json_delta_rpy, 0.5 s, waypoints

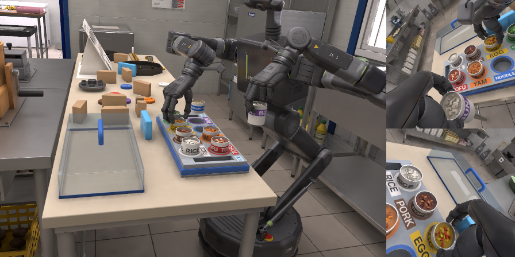R 584 122 80, 0 0 -100, 98 18 0, 50, tips 16 13 125, 24 78 125, 7 78 126, -10 43 56, -22 41 51. L 422 310 154, 0 0 -100, -100 0 0, 44, tips 15 -16 124, 23 -76 126, 6 -75 125, -10 -43 56, -22 -42 51. Base. Camera 1167 975 457, -56 -74 -37, -81 58 8

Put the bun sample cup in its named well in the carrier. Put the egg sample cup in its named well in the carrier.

{"right": {"position": {"x": -56.4, "y": -93.3, "z": 36.0}, "rotation": {"roll": 0.0, "pitch": 0.2, "yaw": 10.8}, "grip": 0.69, "thumb": {"thumb_x": -0.9, "thumb_y": -7.2, "thumb_z": 0.0}, "index": {"index_x": 0.0, "index_y": 9.0, "index_z": 0.0}, "middle": {"middle_x": -1.0, "middle_y": 8.3, "middle_z": 0.0}, "ring": {"ring_x": 0.1, "ring_y": -1.9, "ring_z": 5.1}, "little": {"little_x": 0.9, "little_y": -2.2, "little_z": 5.1}}, "left": {"position": {"x": 20.5, "y": -87.7, "z": 0.4}, "rotation": {"roll": -0.1, "pitch": 0.1, "yaw": -9.5}, "grip": 0.31, "thumb": {"thumb_x": 2.3, "thumb_y": -27.2, "thumb_z": -6.1}, "index": {"index_x": -1.5, "index_y": 15.0, "index_z": -3.0}, "middle": {"middle_x": 0.3, "middle_y": 13.0, "middle_z": -3.9}, "ring": {"ring_x": -0.2, "ring_y": 0.6, "ring_z": -0.1}, "little": {"little_x": 0.3, "little_y": 0.0, "little_z": -0.1}}, "base": {"forward": -0.1, "left": 0.0, "turn_left": 0.0}}
